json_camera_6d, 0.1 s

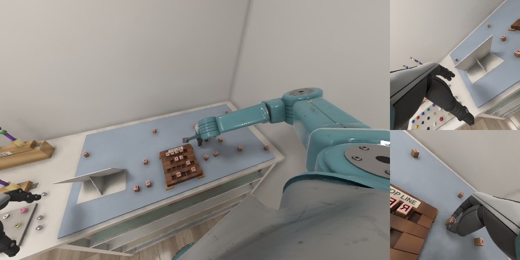R 22 60 669, 0 71 70, -12 -70 71, 4, tips 15 34 124, 16 62 125, 6 44 72. L -421 225 329, 0 71 70, 40 65 -65, 96, tips 15 12 123, 21 -106 124, 4 -106 125. Base. Head -35 45. Camera 552, 0 -71 -71
{"right": {"position": [0.022, 0.060, 0.669], "rotation": [-0.993, 0.084, -0.083, -0.118, -0.699, 0.705], "gripper": 0.004, "thumb": [0.015, 0.034, 0.124], "index": [0.016, 0.062, 0.125], "middle": [0.006, 0.044, 0.072]}, "left": {"position": [-0.421, 0.225, 0.329], "rotation": [0.918, -0.278, 0.283, 0.397, 0.646, -0.651], "gripper": 0.096, "thumb": [0.015, 0.012, 0.123], "index": [0.021, -0.106, 0.124], "middle": [0.004, -0.106, 0.125]}, "base": [0.000, 0.000, 0.000], "head": [-0.611, 0.785]}

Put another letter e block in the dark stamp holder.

{"right": {"position": [0.018, 0.048, 0.653], "rotation": [-0.992, 0.087, -0.086, -0.122, -0.699, 0.704], "gripper": 0.000, "thumb": [0.016, 0.049, 0.119], "index": [0.018, 0.049, 0.120], "middle": [0.006, 0.044, 0.069]}, "left": {"position": [-0.421, 0.225, 0.329], "rotation": [0.918, -0.278, 0.284, 0.397, 0.646, -0.651], "gripper": 0.096, "thumb": [0.015, 0.012, 0.123], "index": [0.021, -0.106, 0.124], "middle": [0.004, -0.106, 0.125]}, "base": [0.000, 0.000, 0.000], "head": [-0.609, 0.785]}
